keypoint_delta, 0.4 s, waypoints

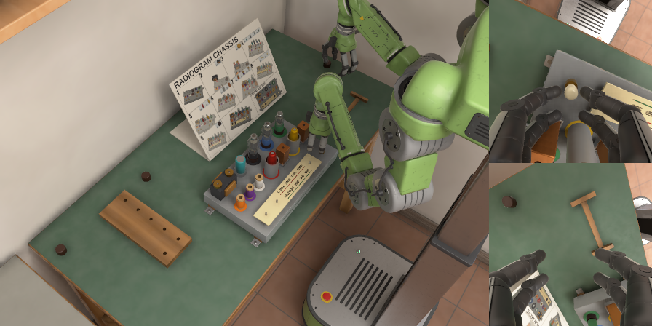R 323 1158 1251, 0 100 0, 50 0 -87, 64, tips 19 -40 146, 18 40 146, -18 40 146, -18 -40 147. L 243 1248 984, 0 100 0, -27 0 -96, 23, tips 18 19 147, 18 -20 147, -18 -19 146, -18 19 146. Base. Camera 1341, 1 81 59, 100 -1 0

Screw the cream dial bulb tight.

R500500499497499505501500497t500500500i500500500m500500500r500499500 L503500485537499505462500491t500500500i500500500m500501500r500499500 B500500500
